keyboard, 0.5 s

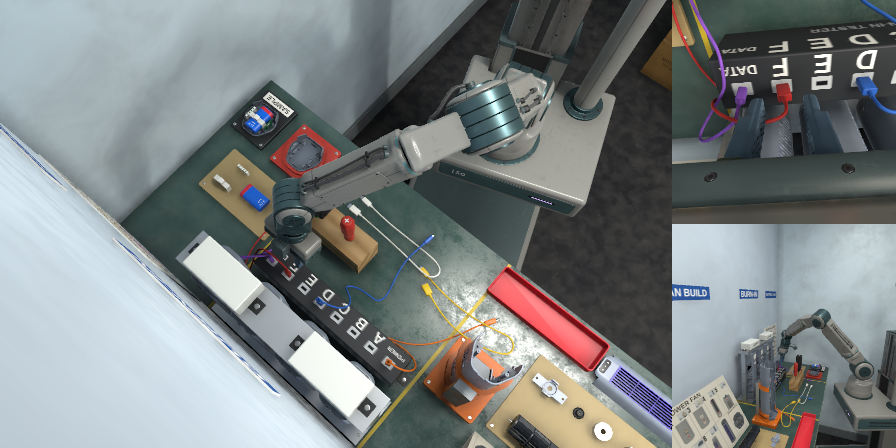R -152 1179 360, -12 98 -14, 75 0 -66, 32. Camera 1351, -5 94 34, 100 5 0

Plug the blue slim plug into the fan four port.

> a7 f26 s4
